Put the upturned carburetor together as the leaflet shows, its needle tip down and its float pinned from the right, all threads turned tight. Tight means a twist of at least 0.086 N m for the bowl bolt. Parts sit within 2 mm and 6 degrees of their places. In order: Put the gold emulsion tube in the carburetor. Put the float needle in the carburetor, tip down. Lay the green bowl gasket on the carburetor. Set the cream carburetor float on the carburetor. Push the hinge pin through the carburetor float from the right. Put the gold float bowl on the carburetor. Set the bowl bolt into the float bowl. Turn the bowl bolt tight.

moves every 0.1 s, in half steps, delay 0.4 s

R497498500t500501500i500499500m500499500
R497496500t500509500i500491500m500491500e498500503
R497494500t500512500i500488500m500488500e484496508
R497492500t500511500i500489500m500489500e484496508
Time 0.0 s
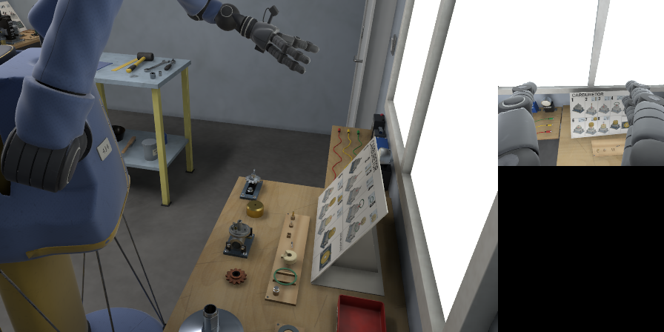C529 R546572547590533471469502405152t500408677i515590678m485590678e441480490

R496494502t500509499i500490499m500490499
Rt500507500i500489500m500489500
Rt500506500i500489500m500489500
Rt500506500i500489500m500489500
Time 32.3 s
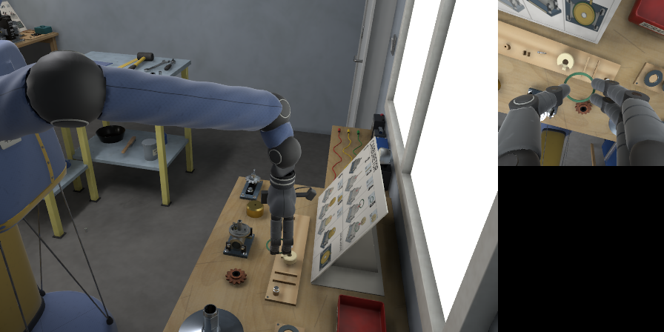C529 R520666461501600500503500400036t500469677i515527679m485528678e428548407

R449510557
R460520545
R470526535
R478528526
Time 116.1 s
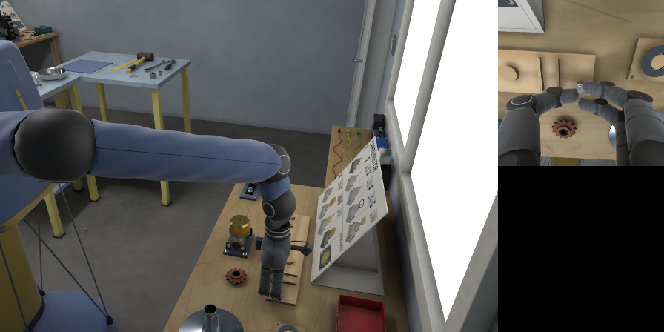C529 R522693437500600500476500403002t500485659i515512661m485506659e428568392

R483422535499470502500
R474426553497458500500
R466436567500448500500t500503498
R457454578500440500500t500504498i500495498
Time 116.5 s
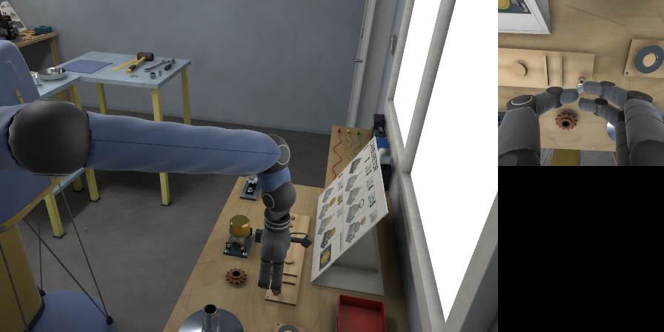C529 R521683439501600500482501402002t500485659i515512661m485506659e426562392

R455472584499438502500m500499500
R455484589499438502500t500505497i500494497e507468540
R455486591502438501500i500493496m500498499e505468539
R453488587502444501500t500506497e506476535
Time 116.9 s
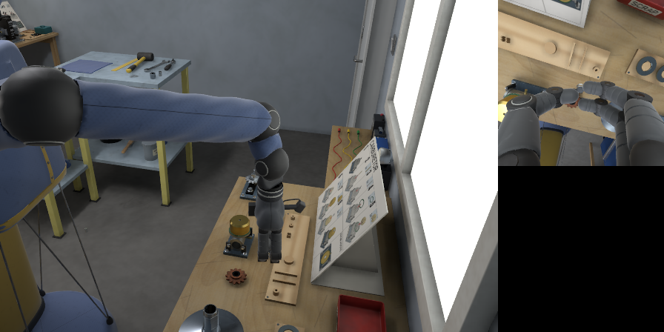C529 R515670450501600500514500401002t500485659i515512661m485506659e424550397

R455490581500454500500
R463502568500466500500i500492496m500498499
R473512555502476501500m500499500
R483520535502488501500t500504498
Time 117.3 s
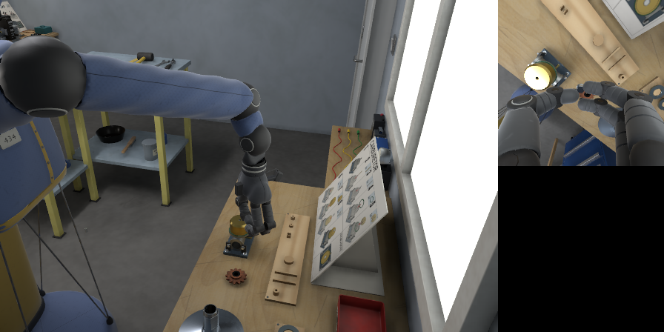C529 R505667469501600500557499418001t500485658i515512661m485505658e424542405

R490524520t500502499i500494497m500502501
R494516508
Rm500502501
hold
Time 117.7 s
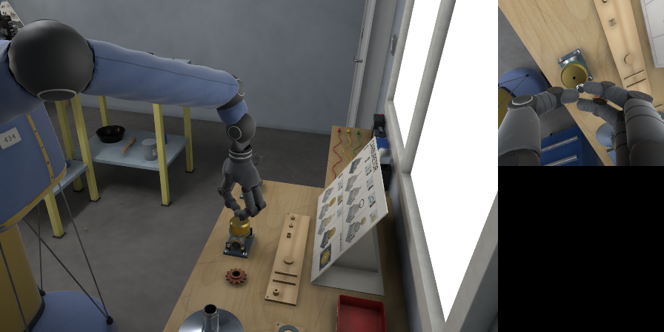C529 R499668482501600500575499433000t500485659i515513661m485504658e426542410

hold
R500502503
R502506501
R500508503
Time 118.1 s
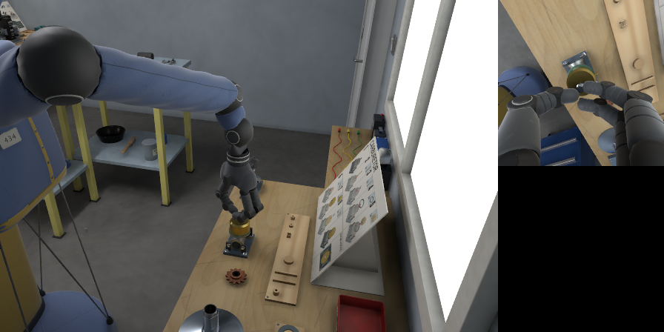C529 R498672483500600500575500434001t500485659i515512661m485505658e427543410

R499508502
R499506502
R499506502
hold
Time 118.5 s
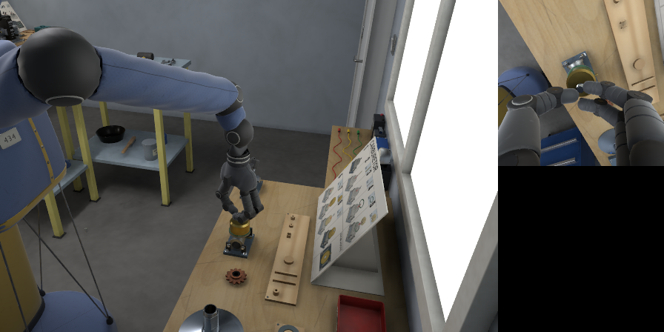C529 R498673483500600500575500434001t500485659i515512661m485506659e427544410

hold
Rt500503498
hold
R498498503500506500500
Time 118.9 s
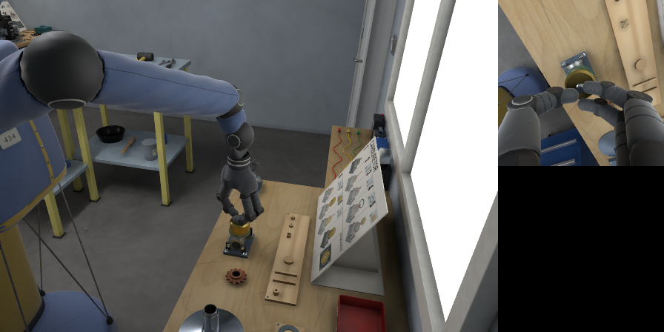C529 R498675483500600500575500434001t500485659i515512661m485506659e428545410

R496498505500540500500
R494498508500576500500
R494498508500592500500t500504498
R495498509500596500500i500494497m500499500e510532493
R495498509500596500500t500505498i500493497e510530493
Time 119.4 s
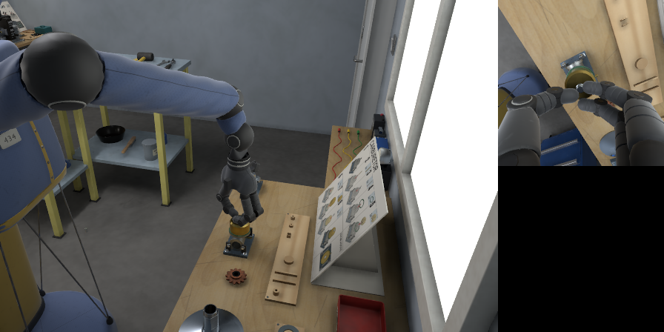C529 R498675484500600500566500425001t500485659i515512661m485506659e428546409

R498498509500594500500t500505497m500498499e510532493
R498498509502594501500t500506497i500492496
R501498508502596501500
R501498508500596500500
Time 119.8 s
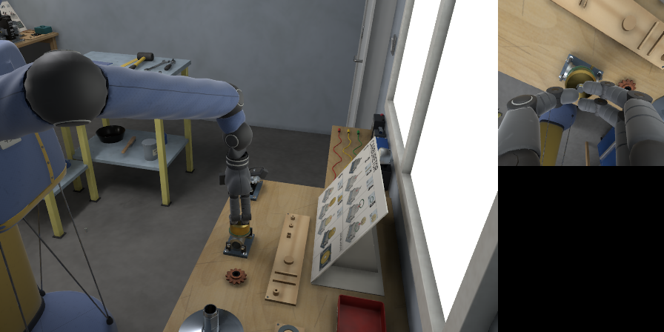C529 R497675485501600500500500400001t500485659i515512661m485505659e430553406

R502498507499596502500t500506496
R505498506499598502500e510526503
R505498506500600500500e508528499
R505498504500600500500e508532496
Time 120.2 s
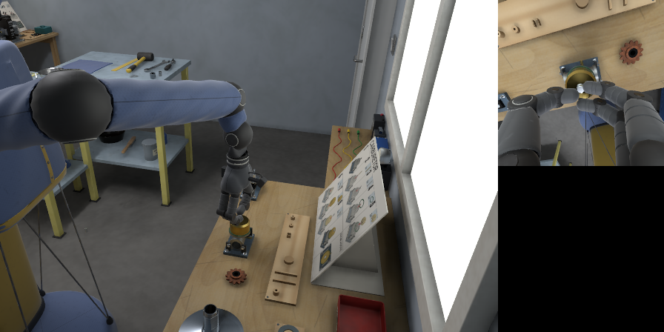C529 R498675486501600500428500431000t500485659i515512661m485504658e432559405

R506498502500600500500
R506498502500600500500
R506498499500600500500e506530495
R504498498500598500500
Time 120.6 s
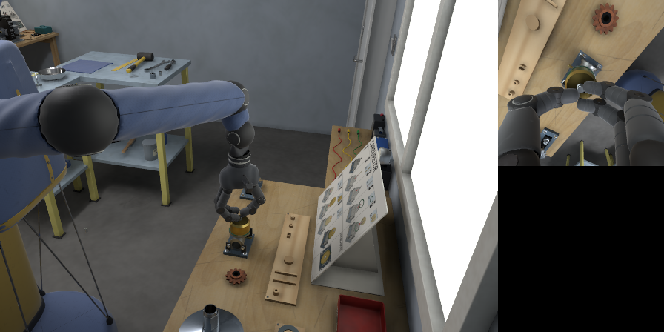C529 R499675487500600500400500500000t500485659i515512661m485504658e433565404

R504498498500592500500e502502501
R502498497500588500500e498488503
R502498497500590500500
R501498496500592500500e502520494
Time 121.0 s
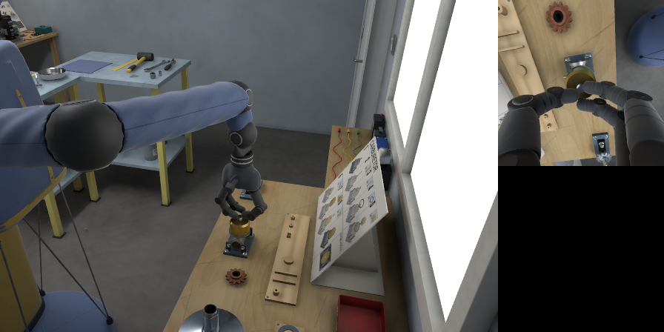C529 R500675487500600500421500561000t500485659i515512661m485504658e435571403

R501498496500592500500e498498496
R499498494500590500500e497488500
R498498496500586500500
R498498496500584500500
